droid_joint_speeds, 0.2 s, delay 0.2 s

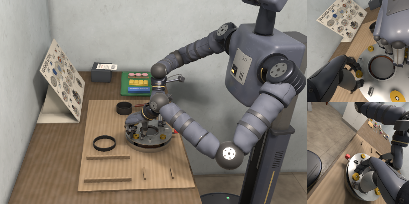R joints 39 44 -54 118 70 -68 -21, 411 -82 927, 0 -1 -100, 19 98 -1, 27, tips 15 26 125, 24 68 125, 6 68 126, -10 40 65, -21 39 59. L joints 43 21 -51 99 43 -72 7, 536 8 928, 0 0 -100, -68 74 0, 29, tips 16 -25 125, 24 -69 126, 6 -69 126, -10 -40 65, -21 -39 59. Torso joints 756. Base. Camera 798 1145 1732, -24 -84 -48, -97 24 5

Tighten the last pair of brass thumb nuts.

[-0.05, 0.05, 0.02, 0.12, -0.13, 0.10, 0.25, 0.95, 0.006, 0.058, -0.020, -0.005, -0.024, -0.010, 0.000, -0.027, -0.009, 0.000, 0.000, -0.015, -0.002, 0.005, -0.010, 0.04, 0.10, -0.01, 0.00, 0.26, 0.19, -0.30, 0.85, 0.007, -0.027, -0.011, -0.003, 0.007, -0.009, 0.000, 0.024, -0.008, 0.001, 0.001, -0.011, -0.002, 0.000, -0.010, 0.000, 0.000, 0.000, 0.00]
